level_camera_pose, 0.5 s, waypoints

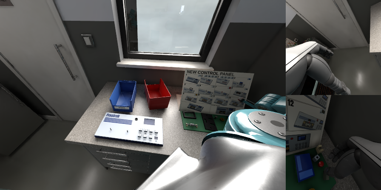R 629 492 331, -1 100 1, 94 1 33, 25, tips 15 27 124, 24 67 125, 7 67 125. L -485 213 29, 0 100 0, 60 0 -80, 96, tips 15 12 123, 21 -106 124, 4 -106 125. Base. Head -37 41. Camera 565, 0 66 75, 100 0 0
R657623333499600501594501533025t500500500i500500500m500500500 L379553257500600500560500420096t500500500i500500500m500500500 B500500500 E500500

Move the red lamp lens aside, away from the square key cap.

R660625333500600500596500528025i500499500m500499500
